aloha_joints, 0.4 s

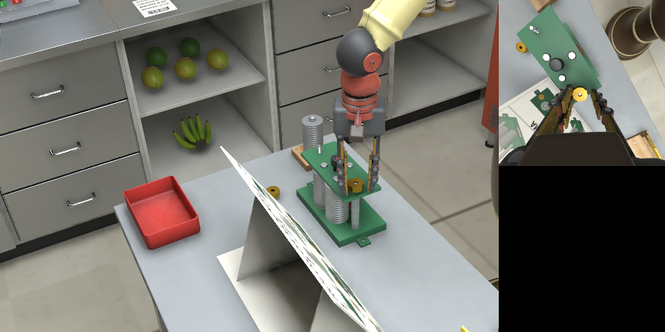R joints 5 14 30 90 0 45 120, 600 -50 142, 1 -1 -100, -82 57 -1, 38. Torso joints 260. Base. Camera 1193 795 968, -32 -73 -60, -88 46 -9
[0.086, 0.241, 0.527, 1.572, -0.007, 0.791, 2.100, 0.29, 0.260, 0.000, 0.000, 0.000]

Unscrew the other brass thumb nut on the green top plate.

[0.089, 0.238, 0.528, 1.574, 0.001, 0.792, 2.095, 0.15, 0.260, 0.000, 0.000, 0.000]
